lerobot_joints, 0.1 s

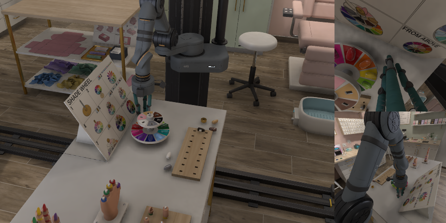R joints 57 -38 30 128 -6 25 12, 421 -229 33, 0 0 -100, -62 -78 0, 31. Torso joints 702. Base. Camera 1769 -139 985, -82 1 -57, 1 100 1
{"j1.pos": 57.1, "j2.pos": -37.6, "j3.pos": 29.7, "j4.pos": 128.3, "j5.pos": -6.4, "j6.pos": 25.5, "j7.pos": 12.4, "grip.pos": 24, "t1.pos": 702.2, "forward.pos": 0.0, "left.pos": 0.0, "turn_left.pos": 0.0}

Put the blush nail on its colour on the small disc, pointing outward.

{"j1.pos": 57.2, "j2.pos": -37.7, "j3.pos": 31.4, "j4.pos": 128.6, "j5.pos": -5.8, "j6.pos": 23.2, "j7.pos": 12.8, "grip.pos": 0, "t1.pos": 702.3, "forward.pos": 0.0, "left.pos": -0.2, "turn_left.pos": 0.0}
